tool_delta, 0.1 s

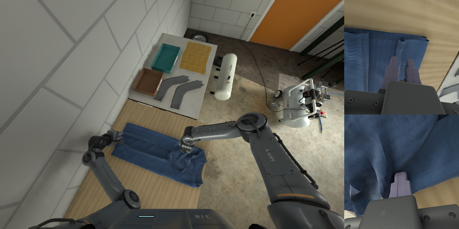R 95 905 88, 3 100 -3, -75 4 66, 0. L -368 831 169, 12 92 38, 29 -40 87, 16. Base. Head 0 69. Camera 924, 0 93 36, 100 0 0

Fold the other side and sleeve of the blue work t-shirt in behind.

R500500501500500500511 L500500500500500500500 B500500500
